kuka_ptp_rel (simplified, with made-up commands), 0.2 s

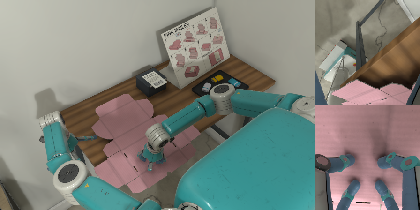R joints 70 11 -79 83 55 -82 -47, 436 27 812, 24 -1 -97, -66 73 -17, 45, tips 0 -33 121, 28 0 119, 0 25 119, -25 0 119. L joints 72 33 -62 38 88 -82 -167, 616 266 872, -1 -17 -99, 100 -5 -1, 126, tips 0 104 100, 103 0 102, 0 -103 102, -103 0 101. Torso joints 455. Base. Camera -144 467 1841, 55 -46 -70, -64 -77 -1

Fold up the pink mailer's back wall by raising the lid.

R: PTP_REL {A1 -0.12, A2 0.18, A3 -3.50, A4 4.55, A5 -8.56, A6 -0.70, A7 6.82}
R: GRIP(55.8)
R: SET_thumb({thumb_x 0.0, thumb_y -5.1, thumb_z 0.8})
R: SET_index({index_x 7.6, index_y 0.0, index_z 2.0})
R: SET_middle({middle_x 0.0, middle_y 8.2, middle_z 1.5})
R: SET_ring({ring_x -7.7, ring_y 0.0, ring_z 1.2})
L: PTP_REL {A1 0.05, A2 -0.13, A3 0.00, A4 -0.29, A5 0.01, A6 0.00, A7 -0.15}
